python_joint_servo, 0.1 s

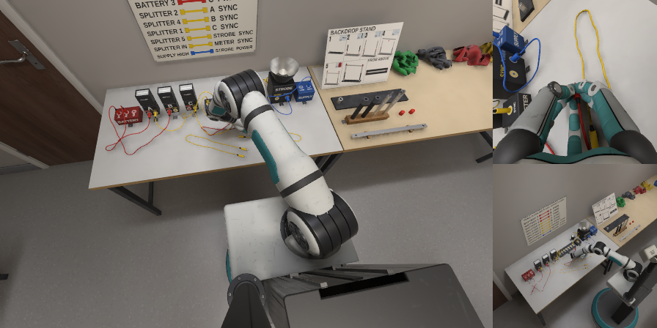R joints -20 71 75 -54 67 -34, 634 13 804, 3 -79 -62, -2 62 -79, 8, tips 0 -6 145, 10 -2 146, 10 10 145, -9 11 145, -9 -1 146. Torso joints 734. Base. Camera 5 178 1659, 44 -8 -90, -17 -99 0
arm.servo_j([-0.355, 1.244, 1.315, -0.942, 1.178, -0.600])
arm.gripper.move(0.008)
arm.move_thumb(0.000, -0.006, 0.145)
arm.move_index(0.010, -0.002, 0.146)
arm.move_middle(0.010, 0.010, 0.145)
arm.move_ring(-0.009, 0.011, 0.145)
arm.move_little(-0.009, -0.001, 0.146)
torso.move(0.734)
base.move(0.000, 0.000, 0.000)

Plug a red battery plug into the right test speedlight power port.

arm.servo_j([-0.354, 1.222, 1.327, -0.939, 1.184, -0.608])
arm.gripper.move(0.030)
arm.move_thumb(0.000, 0.022, 0.122)
arm.move_index(-0.028, 0.009, 0.109)
arm.move_middle(-0.016, -0.018, 0.113)
arm.move_ring(0.014, -0.018, 0.113)
arm.move_little(0.032, 0.008, 0.106)
